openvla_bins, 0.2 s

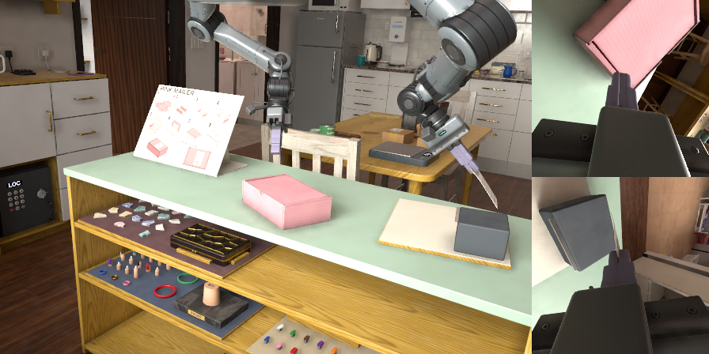R 485 -25 1133, 62 78 -4, 68 -56 -47, 0. L 31 -82 1467, -5 96 -28, -23 -28 -93, 0. Base. Camera 509, 4 -95 -30

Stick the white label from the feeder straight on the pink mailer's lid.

123 124 134 128 124 128 0 128 128 128 128 128 128 0 128 128 128
